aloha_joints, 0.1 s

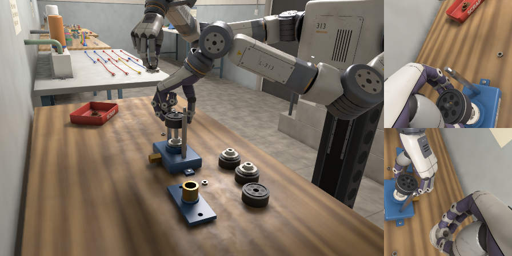R joints 76 38 -48 79 77 -83 -9, 659 -212 994, 0 0 -100, 74 67 0, 11, tips 15 33 124, 24 59 125, 5 60 124, -10 43 56, -22 42 51. L joints 69 4 -49 62 57 -75 -11, 675 -52 885, -1 2 -100, -59 80 2, 51, tips 15 -12 124, 24 -78 125, 6 -78 125, -10 -42 56, -22 -42 51. Torso joints 592. Base. Camera 1021 542 1136, -51 -77 -38, -84 55 3
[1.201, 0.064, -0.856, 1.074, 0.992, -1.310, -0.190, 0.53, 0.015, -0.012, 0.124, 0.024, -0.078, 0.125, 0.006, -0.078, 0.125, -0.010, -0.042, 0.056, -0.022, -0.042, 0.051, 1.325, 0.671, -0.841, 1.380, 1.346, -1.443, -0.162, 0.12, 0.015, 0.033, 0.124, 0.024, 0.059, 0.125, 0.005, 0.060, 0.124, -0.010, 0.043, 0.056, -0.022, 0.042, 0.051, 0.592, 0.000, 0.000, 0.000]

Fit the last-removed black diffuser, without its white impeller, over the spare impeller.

[1.169, 0.075, -0.892, 1.070, 0.995, -1.256, -0.195, 0.38, 0.017, -0.035, 0.121, 0.023, -0.065, 0.123, 0.006, -0.069, 0.123, -0.010, -0.041, 0.057, -0.021, -0.042, 0.051, 1.326, 0.671, -0.840, 1.379, 1.346, -1.443, -0.162, 0.00, 0.016, 0.043, 0.121, 0.023, 0.054, 0.123, 0.006, 0.055, 0.123, -0.011, 0.043, 0.055, -0.021, 0.042, 0.051, 0.592, 0.000, 0.000, -0.001]
